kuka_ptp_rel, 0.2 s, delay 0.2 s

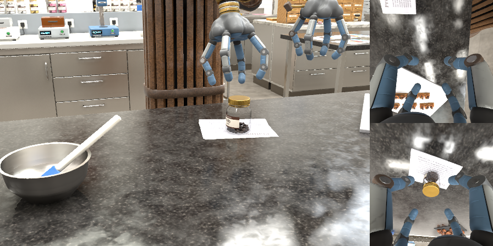R joints -85 74 90 126 115 85 88, 592 -42 1057, 31 0 -95, 58 79 19, 119, tips 0 -70 178, 70 0 178, 0 69 178, -70 0 178. L joints 65 90 -91 131 -91 89 -78, 518 271 1102, 0 0 -100, -81 -59 0, 94, tips 0 57 179, 56 0 178, 0 -57 179, -57 0 179. Torso joints 419. Camera 1628 -487 1291, -91 26 -32, 27 96 -1

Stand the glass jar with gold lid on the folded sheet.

R: PTP_REL {A1 -0.09, A2 0.51, A3 -0.78, A4 0.36, A5 -0.90, A6 0.43, A7 -0.15}
R: GRIP(119.6)
L: GRIP(94.4)
